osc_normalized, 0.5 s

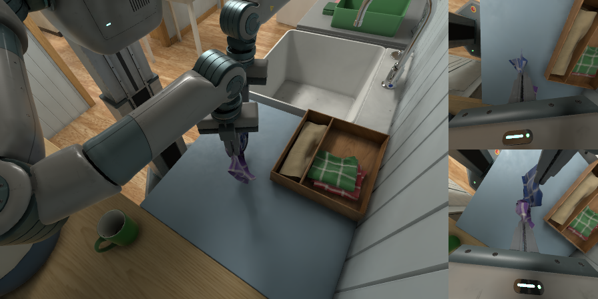R 510 -73 181, -5 11 -99, 82 57 2, 4. L 457 42 183, 5 -12 -99, 89 45 0, 3. Base. Camera 747 -334 669, -43 41 -81, 78 61 -11

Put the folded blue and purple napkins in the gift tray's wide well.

[0.011, 0.142, 0.114, -0.032, -0.007, -0.495, 0.90, 0.177, 0.193, 0.111, 0.031, 0.007, -0.366, 1.00, 0.000, 0.000, 0.000]
